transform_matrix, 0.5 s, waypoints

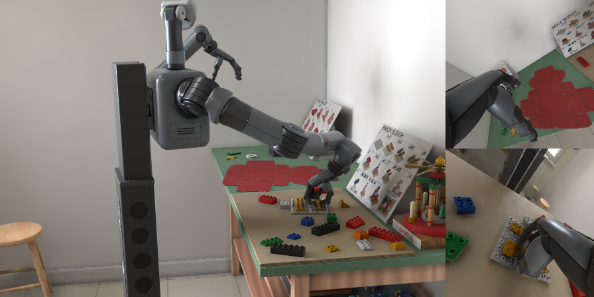R 519 -110 27, 0 0 -100, -85 52 -1, 1, tips 18 33 107, 25 58 108, 6 44 75, -13 40 67. L 363 486 447, 0 0 -100, -100 0 0, 96, tips 17 13 122, 29 -106 123, 6 -107 125, -18 -107 121. Base. Camera -284 -1769 629, 26 94 -21, 96 -27 -3
right matrix: -0.521 -0.854 0.004 0.519 -0.854 0.521 -0.003 -0.110 0.000 -0.005 -1.000 0.027; gripper: 0.001; thumb: 0.018 0.033 0.107; index: 0.025 0.058 0.108; middle: 0.006 0.044 0.075; ring: -0.013 0.040 0.067
left matrix: 0.000 -1.000 0.000 0.363 -1.000 0.000 0.000 0.486 0.000 0.000 -1.000 0.447; gripper: 0.096; thumb: 0.017 0.013 0.122; index: 0.029 -0.106 0.123; middle: 0.006 -0.107 0.125; ring: -0.018 -0.107 0.121
base: 0.000 0.000 0.000

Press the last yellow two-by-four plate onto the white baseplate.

right matrix: -0.522 -0.853 0.005 0.519 -0.853 0.522 -0.004 -0.110 0.001 -0.007 -1.000 0.003; thumb: 0.018 0.036 0.106; index: 0.025 0.055 0.108; middle: 0.006 0.044 0.071; ring: -0.013 0.040 0.063
left matrix: 0.000 -1.000 0.005 0.358 -1.000 0.000 -0.001 0.487 0.001 -0.005 -1.000 0.447
base: 0.000 0.000 -0.001
